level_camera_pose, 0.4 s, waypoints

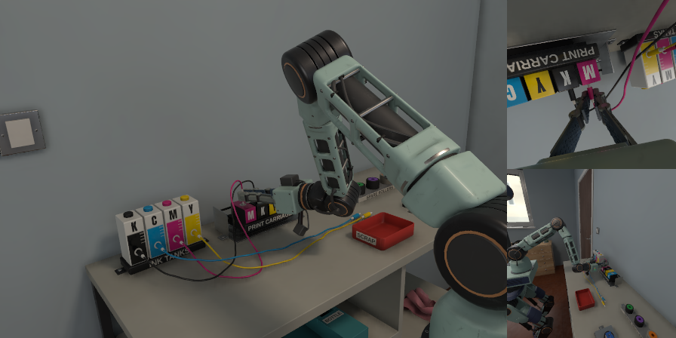R -40 389 1010, -78 17 61, -62 0 -79, 10. Base. Camera 496, -2 30 95, 100 6 0
R490597502422517561438500421010 B500500500

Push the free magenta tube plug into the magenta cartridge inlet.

R490605502423522560439500421000
